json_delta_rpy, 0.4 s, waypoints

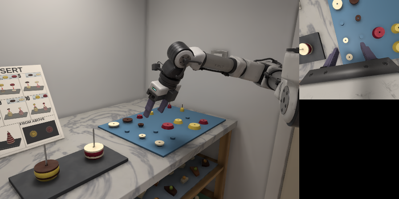R 680 16 120, 44 3 -90, 5 -100 0, 67. Base. Camera 174 530 352, 70 -67 -25, -69 -72 2

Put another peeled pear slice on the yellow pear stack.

{"arm": {"position": {"x": -19.2, "y": -151.7, "z": -43.5}}}
